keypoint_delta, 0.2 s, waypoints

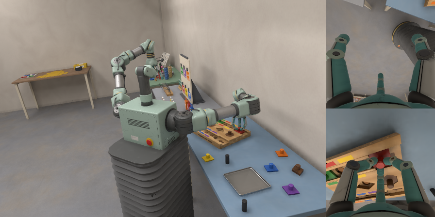R 435 771 1441, 0 100 0, -35 0 -94, 16, tips 0 -16 146, 13 8 146, -14 8 146. L -122 433 1756, 0 100 0, 82 0 -57, 142, tips 0 82 147, 71 -41 147, -71 -41 147. Base. Camera 1648, -4 37 93, 99 11 0

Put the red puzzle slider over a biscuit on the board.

R473500549496500487506500514t500511495i485493491m513491492 L500500499 B500499500
